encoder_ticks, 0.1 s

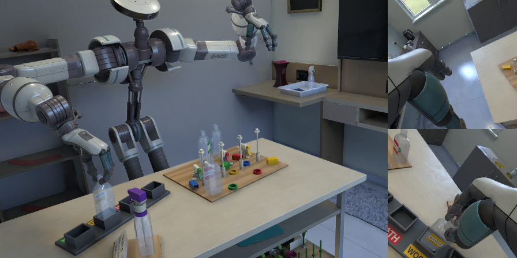R joints 126 88 -116 95 102 -46 -21, 637 -606 183, 0 0 -100, 93 38 0, 13, tips 21 41 153, 34 75 155, 9 74 154. L joints 78 71 -21 128 77 -103 44, 544 365 468, 0 0 -100, -100 0 0, 119, tips 21 14 152, 30 -130 154, 6 -130 154. Torso joints 506. Base. Camera 1637 -1059 656, -72 63 -31, 68 73 -9
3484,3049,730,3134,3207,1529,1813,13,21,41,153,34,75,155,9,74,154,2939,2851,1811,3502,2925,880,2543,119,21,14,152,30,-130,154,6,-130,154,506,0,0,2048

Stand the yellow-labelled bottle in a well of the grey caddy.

3478,3049,729,3133,3209,1538,1810,0,23,54,149,32,67,153,8,69,152,2939,2852,1811,3502,2925,880,2543,119,21,14,152,30,-130,154,6,-130,154,506,0,0,2048
